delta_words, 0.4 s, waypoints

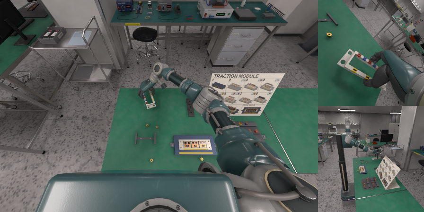R -80 623 437, 0 100 0, -95 0 -31, 57, tips 15 10 125, 24 82 125, 7 82 126, -10 43 56, -22 42 51. Base. Head 0 60. Camera 689, 0 87 49, 100 0 0

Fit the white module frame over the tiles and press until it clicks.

R right 3 up 2 near 3 tipaway 0 close 15t501514499i499493500m500493499r500500500l501499501 B430447499
